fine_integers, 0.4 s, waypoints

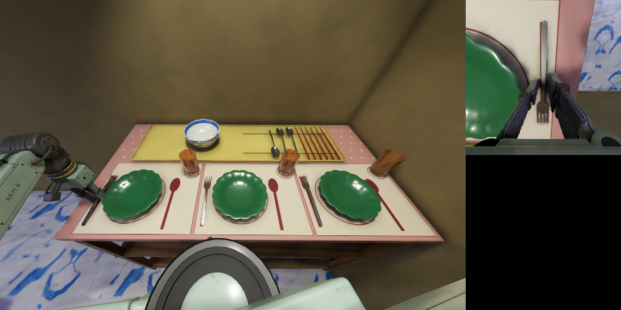R 621 392 19, 0 0 -100, 24 97 0, 20. Base. Head -14 47. Camera 233 -19 533, 66 -16 -73, -24 -97 0
62070,39191,1924,-3866,-31177,37,1969,0,0,0,-2446,8211

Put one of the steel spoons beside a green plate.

62216,38135,7885,-3867,-31175,43,1970,8,2,0,-2459,8211
